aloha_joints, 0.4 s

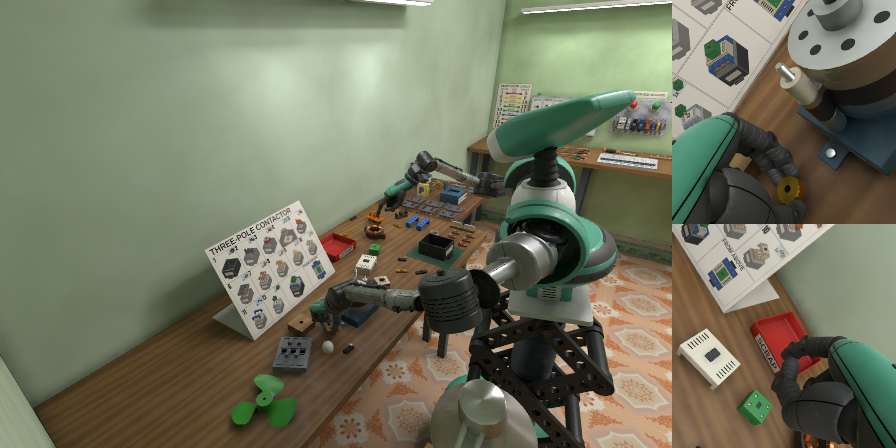R joints 56 53 -37 122 57 -86 31, 492 -168 999, 0 -1 -100, 94 34 0, 0, tips 33 78 94, 29 110 121, 5 40 64, -10 37 58, -22 37 55. L joints 107 68 -125 99 89 -27 -3, 528 301 819, 0 5 -100, -84 54 2, 18, tips 16 -30 124, 24 -63 125, 7 -63 125, -10 -43 56, -22 -42 51. Torso joints 242. Base. Camera 112 1028 1578, 42 -79 -44, -89 -45 -4
[1.866, 1.184, -2.189, 1.728, 1.554, -0.480, -0.056, 0.18, 0.016, -0.030, 0.124, 0.024, -0.063, 0.125, 0.007, -0.063, 0.125, -0.010, -0.043, 0.056, -0.022, -0.042, 0.051, 0.981, 0.916, -0.650, 2.128, 0.997, -1.500, 0.536, 0.00, 0.033, 0.078, 0.094, 0.029, 0.110, 0.121, 0.005, 0.040, 0.064, -0.010, 0.037, 0.058, -0.022, 0.037, 0.055, 0.242, 0.000, 0.000, 0.000]

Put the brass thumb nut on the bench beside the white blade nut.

[1.859, 1.180, -2.190, 1.723, 1.550, -0.472, -0.054, 0.03, 0.017, -0.040, 0.122, 0.022, -0.056, 0.124, 0.006, -0.060, 0.124, -0.011, -0.043, 0.056, -0.021, -0.042, 0.051, 0.981, 0.916, -0.650, 2.127, 0.997, -1.500, 0.536, 0.00, 0.033, 0.078, 0.094, 0.029, 0.110, 0.121, 0.005, 0.040, 0.064, -0.010, 0.037, 0.058, -0.022, 0.037, 0.055, 0.242, 0.000, 0.000, 0.000]
